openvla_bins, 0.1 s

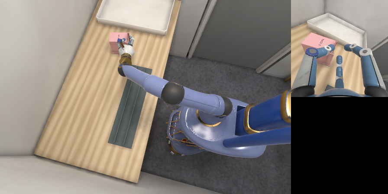R -108 -345 1071, 0 -80 60, 98 11 14, 30, tips 0 -23 147, 20 11 147, -21 12 147. Base. Camera 1106, -1 -31 -95

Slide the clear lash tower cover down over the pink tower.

129 130 123 121 128 128 54 128 128 128 128 128 128 128 128 128 128 128 128
